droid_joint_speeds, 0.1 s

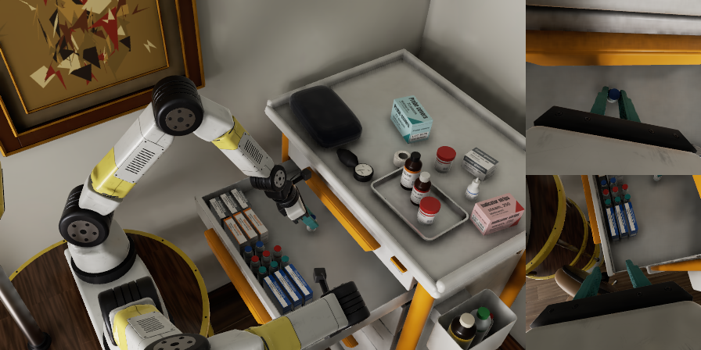R joints -84 -40 -98 114 -27 66 88, 427 -332 998, 0 42 -91, 100 0 0, 55. L joints -27 39 -14 114 48 -1 133, 660 -4 878, 49 -12 -86, -26 -97 -1, 24. Camera 37 -841 2157, 33 61 -72, 87 -50 -2

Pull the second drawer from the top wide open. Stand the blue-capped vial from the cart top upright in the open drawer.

[0.00, 0.00, 0.00, 0.00, 0.00, 0.00, 0.00, 0.50, 0.18, 0.10, 0.21, -0.02, -0.04, -0.15, -0.01, 0.83]
